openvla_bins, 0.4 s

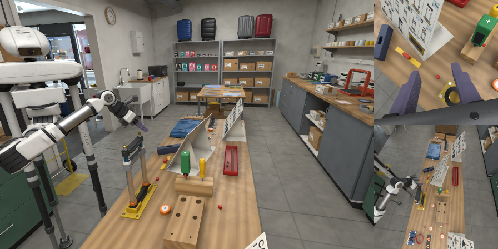R -213 16 946, 57 56 60, 57 25 -78, 44. Base. Camera 685, -3 -94 -35

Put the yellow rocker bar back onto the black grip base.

153 141 199 93 85 137 103 128 128 128
